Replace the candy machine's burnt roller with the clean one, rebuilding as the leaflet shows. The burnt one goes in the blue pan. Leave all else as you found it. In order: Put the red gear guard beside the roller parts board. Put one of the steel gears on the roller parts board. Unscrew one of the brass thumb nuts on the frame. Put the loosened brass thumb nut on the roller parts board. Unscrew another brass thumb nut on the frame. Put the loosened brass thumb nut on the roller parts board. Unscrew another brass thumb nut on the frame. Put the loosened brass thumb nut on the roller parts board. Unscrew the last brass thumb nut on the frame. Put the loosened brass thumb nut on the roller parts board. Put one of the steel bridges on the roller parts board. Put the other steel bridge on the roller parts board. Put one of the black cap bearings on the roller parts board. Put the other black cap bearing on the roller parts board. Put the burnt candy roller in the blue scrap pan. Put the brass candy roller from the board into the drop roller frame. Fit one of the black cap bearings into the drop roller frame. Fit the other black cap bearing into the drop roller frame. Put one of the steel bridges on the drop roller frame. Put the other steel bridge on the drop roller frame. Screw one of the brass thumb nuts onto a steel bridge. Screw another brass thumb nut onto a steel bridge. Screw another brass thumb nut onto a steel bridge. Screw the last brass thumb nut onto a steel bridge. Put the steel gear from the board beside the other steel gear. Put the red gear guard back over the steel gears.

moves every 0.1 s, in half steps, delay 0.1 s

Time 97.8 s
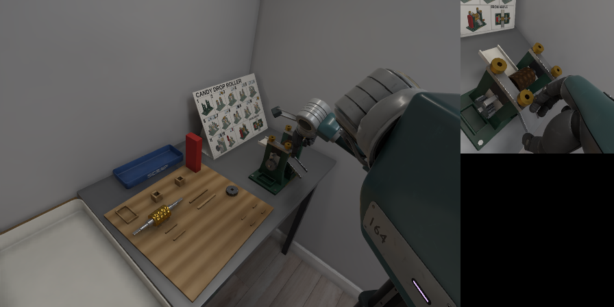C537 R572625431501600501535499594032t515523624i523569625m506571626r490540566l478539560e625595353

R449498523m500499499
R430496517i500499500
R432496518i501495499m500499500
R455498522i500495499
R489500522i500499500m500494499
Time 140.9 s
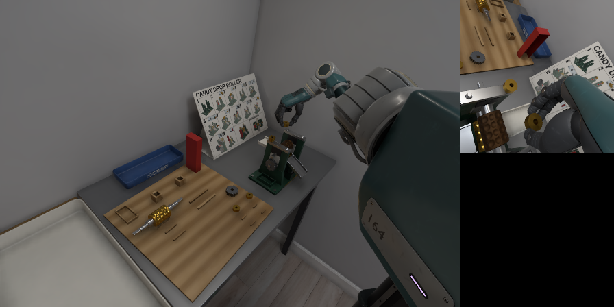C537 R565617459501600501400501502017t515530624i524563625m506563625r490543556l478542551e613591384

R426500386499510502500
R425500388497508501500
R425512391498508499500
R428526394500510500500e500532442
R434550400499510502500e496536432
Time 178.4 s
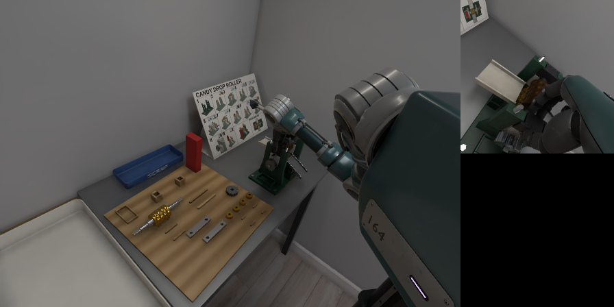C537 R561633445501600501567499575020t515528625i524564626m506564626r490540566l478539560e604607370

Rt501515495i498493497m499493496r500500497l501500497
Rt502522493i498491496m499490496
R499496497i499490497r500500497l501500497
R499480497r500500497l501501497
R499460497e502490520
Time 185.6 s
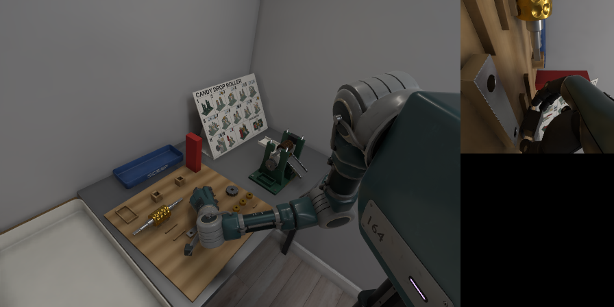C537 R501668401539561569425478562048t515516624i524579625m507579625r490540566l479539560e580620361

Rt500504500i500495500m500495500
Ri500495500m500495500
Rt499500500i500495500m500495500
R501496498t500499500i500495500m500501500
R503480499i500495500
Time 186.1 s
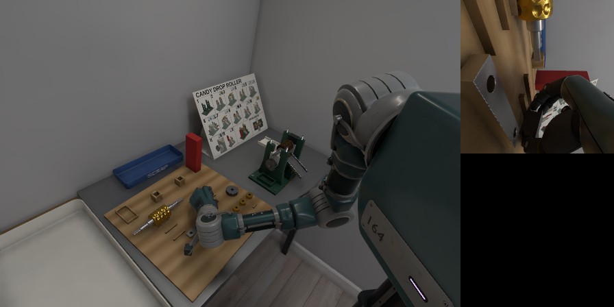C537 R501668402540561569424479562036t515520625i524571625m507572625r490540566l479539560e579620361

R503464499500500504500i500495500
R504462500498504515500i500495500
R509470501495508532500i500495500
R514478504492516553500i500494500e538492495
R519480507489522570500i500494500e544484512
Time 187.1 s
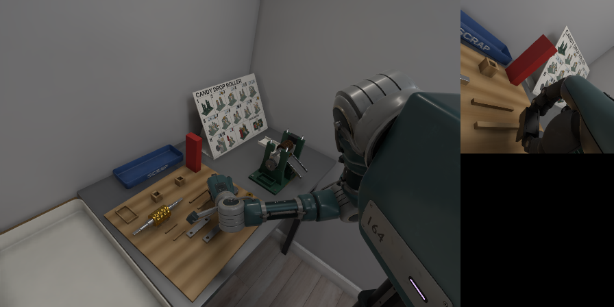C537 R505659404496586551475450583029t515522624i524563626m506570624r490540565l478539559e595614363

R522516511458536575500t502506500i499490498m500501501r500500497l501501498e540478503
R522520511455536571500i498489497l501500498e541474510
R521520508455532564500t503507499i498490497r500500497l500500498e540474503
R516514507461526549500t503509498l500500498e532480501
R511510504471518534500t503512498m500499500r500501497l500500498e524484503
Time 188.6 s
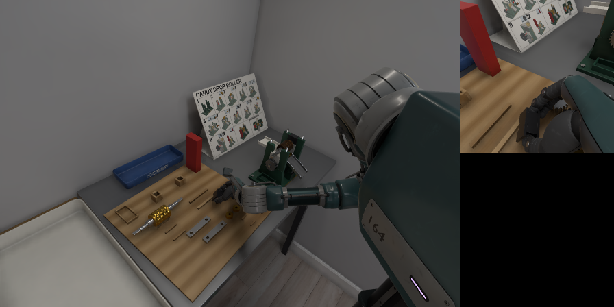C537 R510664406441578521536502593029t514522624i524562626m506568624r490543556l478542551e608606365

R499500497
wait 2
R501500498496504491500
R501500498492510479500
R498500499487518467500t503511499
R499502497486522457500
R498502496488524453500t503513498i499490497m500498499e416538513
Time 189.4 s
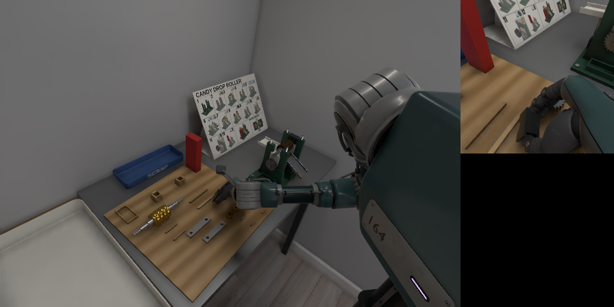C537 R510664406453586521542502591028t515522624i524562626m506568624r490543556l478542551e603609366

R499502497490524454500t503515497i498489496
R499504497493522461500t503516496i498488496m500497499
R499504497494516471500t503518495i498486495m500497499
R499510497496510484500t503515497i498487496m500499500
R501514498500504493500t503508499i498490497m500503501
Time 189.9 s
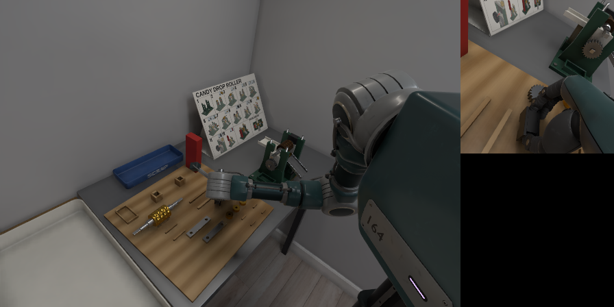C537 R511666406488598518558492581025t515524624i524563626m506565623r490543556l478542551e585616367

R504512498t503506499
Rt503507499
Rt502509498
Rt502512498i498489497m500499500
Rt502514497i498488496m500498499
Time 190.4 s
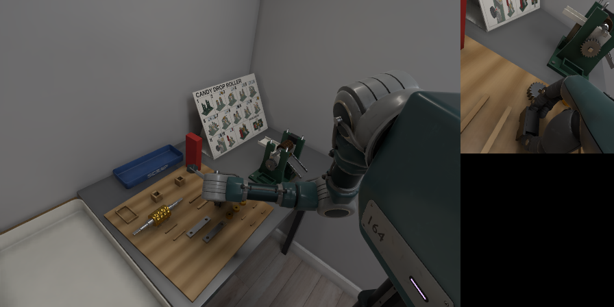C537 R512668406491598518559490580027t516523624i524563626m506567624r490543556l478542551e583617367

Rt501507499i499494499m500499500
R501500498t500499500i500500499m500501500
Ri500501500m500503501
Rt500498500i500501500m500503500
Rt500498500i500502500m500503500
Rt500497500i500503500m500503500
Rt500492500i499512500m500509501r500498504l500498503
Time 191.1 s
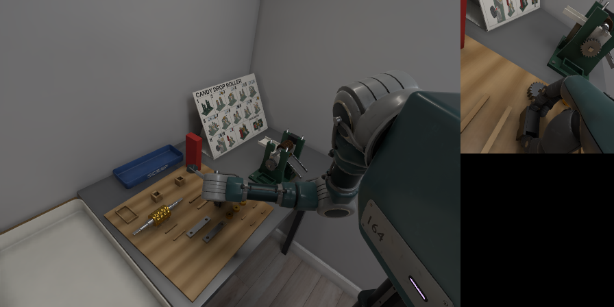C537 R512668406492598518559490580034t515520624i524566626m506571624r490543556l478542551e583617367

Rt500495500i499513500l500499503
R501492498i499509499m500505501r500498507l501498506
R501480498l501500503
R500470500t500501500r500500504l500500503e501496514
R500468500r500500502l500500502
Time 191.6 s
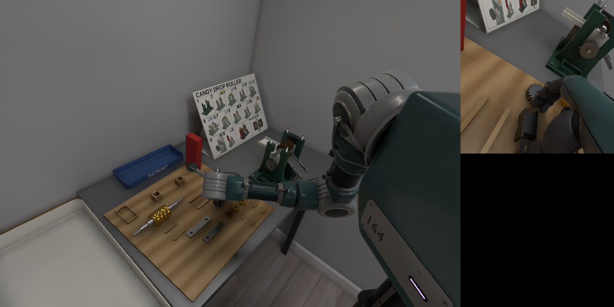C537 R512665406491598518559490580049t515515624i523578625m506578625r490540563l478540556e583617367

R501476498r500500502
R499486497r500500502
Rl501500501
hold
R501500498
Rl500499501
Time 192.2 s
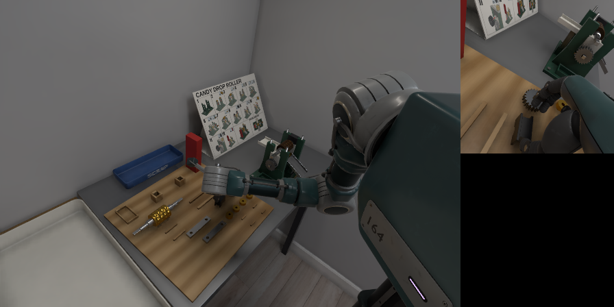C537 R512661406492598518559490580048t515516624i523579625m506578625r490540566l478539560e583616369

hold
hold
R503500499
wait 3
R499476497t500505500i500495500m500495500
R503452499
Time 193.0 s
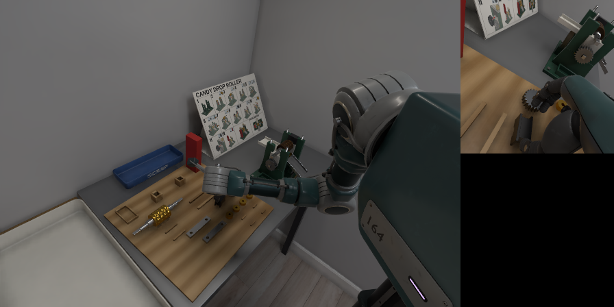C537 R512661406492598518559490580048t515516624i523579625m506578625r490540566l478539560e584616369

R514428511498500499500t500505500m501495500
R530418525497502498500t500501500m501500500
R551414544496502500500t500505499i500498500m500498499r500500499l501500499e527482514
R565418559494504499500t500501500m500498500r501500500l501500500e532492489
R575422566495504497500t500504500e522506467
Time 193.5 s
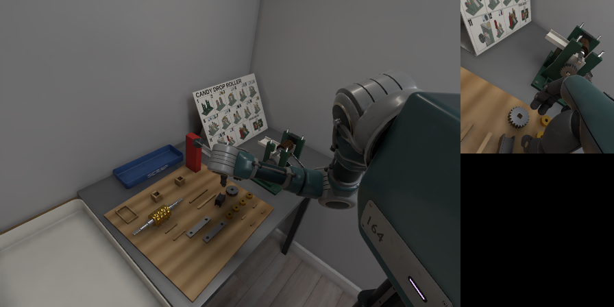C537 R517645411492598516560492580037t515521624i523573625m507573625r490540566l479539560e587614372

R577422567495504497500t500511498i500495499m500495499r500500498l500501498e503516460
R579426570495504497500t500502500i500499500m500499500r499500500l500501500e491516469
R580432573495504497500t500496500m500501500l500500501e481512484
R586450579496504495500e497498505
R591470582496504495500e517486522
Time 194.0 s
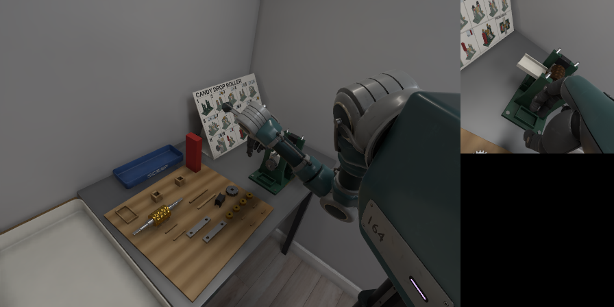C537 R537626428494599511562495578029t515526624i523571625m506570625r490540566l479540559e588616365

R596486585494504494500e532476528
R596494585495504497500e535474528
R596496585495504497500e532472528
R594500584495504497500e530472532
R591500582496504495500e525470536
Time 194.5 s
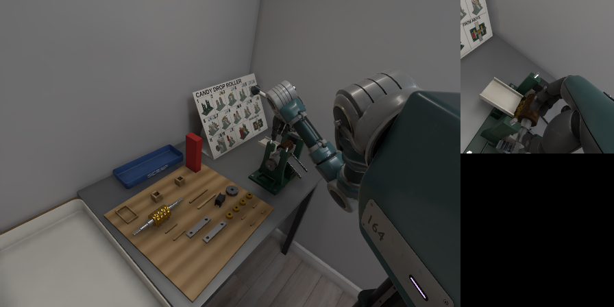C537 R563621451498600504565498576034t515522624i523571625m506571625r490540566l479539560e596610372

R584500578498504496500e521470536
R566508560498504496500e514478527
R547522542e508486514
R523536520
R508540507
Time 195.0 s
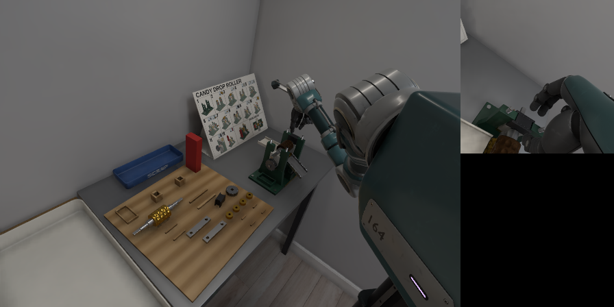C537 R581624467500600501566499575034t515522624i523571625m506571625r490540566l479539560e600605377

R499530497
hold
hold
R497500498500500500500
hold
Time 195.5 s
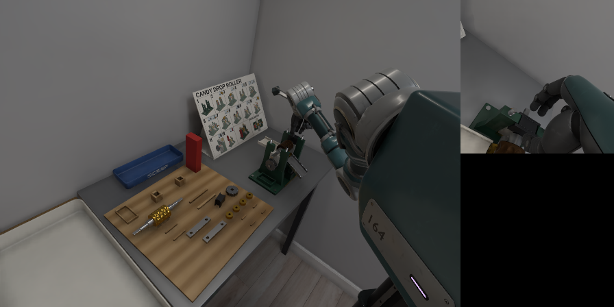C537 R582629467500600501566499575034t515522624i523571625m506571625r490540566l479539560e600606375

R497504498t500504500i500496500m500496500
R498512496
R498520496i500496500m500496500
R499520497t500503500i500496500m500496500
R498514499i500496500m500496500
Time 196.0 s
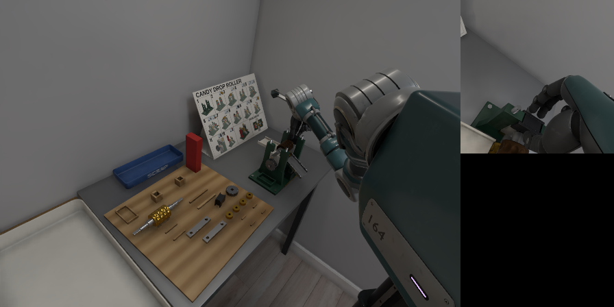C537 R581632467500600501566499575026t515526624i523567625m506567625r490540566l479539560e599607375

Rt500503500i500496500m500496500
Rt500503500i500496500m500496500
Rt500502500i500499500m500499500
Rt500510497i499496498m499496498r500500498l500500498
Rt501518494i499492497m499492496r500500497
Rt502520494i499491497m499491496l501500497
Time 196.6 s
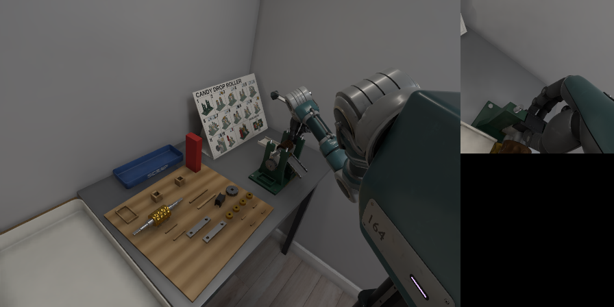C537 R581633468500600501566499575020t515528624i523563625m506563625r490540566l479539559e599607374

Ri499490497m500490496r500500497
R499488497r500500497l501501497
R499470497
R498450499r500500497l500500498
R497438498l500500498
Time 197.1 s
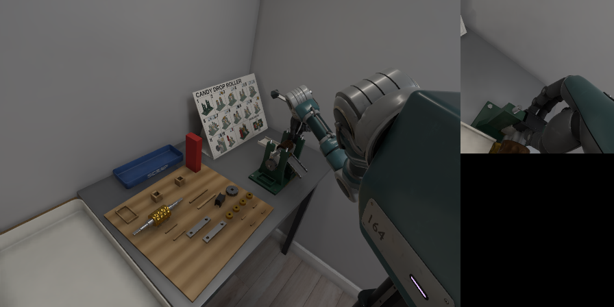C537 R581631468500600501567499575018t515530624i524563625m506563625r490540561l479540555e599607375

R492438493500498500500r500501497l500500498
R484446484500492500500e509486517
R468462467500482500500r500501498l500501498e513494501
R451480450498472499500e512504484
R430494430498464499500e508512470
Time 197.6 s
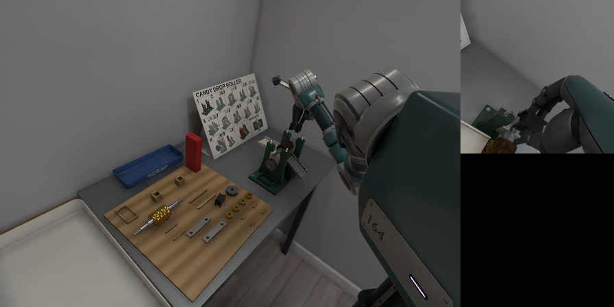C537 R578618465500600501562499578018t516530624i524563625m507563625r490541557l478540552e601604378

R414500418500456500500r500501499l500501499e508514463
R404500411500450500500e509514461
R404500408500448500500e508512467
R404500408499448502500e506510474
R404504408499448502500e503508479
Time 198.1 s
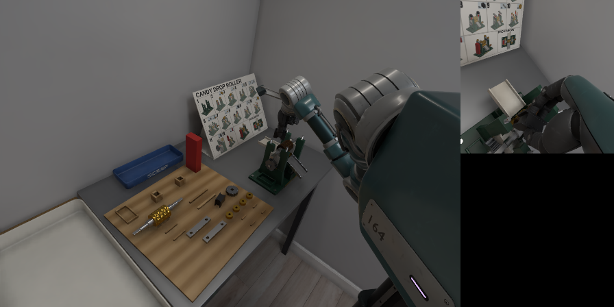C537 R558617446501600501529498596018t516530624i524562625m507563625r490542556l478542551e604607369

R405516409499446502500e504506477
R408534413500446500500e506506474
R413554416500446500500e509504468
R416566422499448502500e530482492
R421576425499448502500e549452531
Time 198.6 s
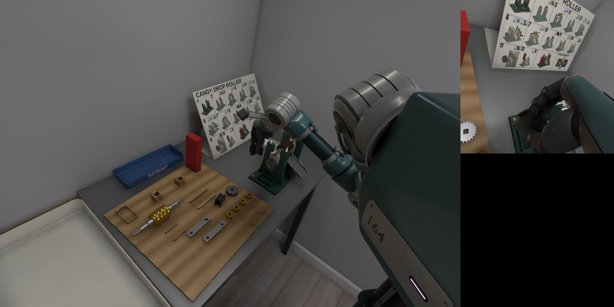C537 R535623424501600502483499599018t516530624i524562625m507563625r490542556l478542551e605609362

R425580427499448502500e540452547
R426584426497448501500e511478532
R424582425499448502500e487500518
R425578427500450500500
R429576432500452500500
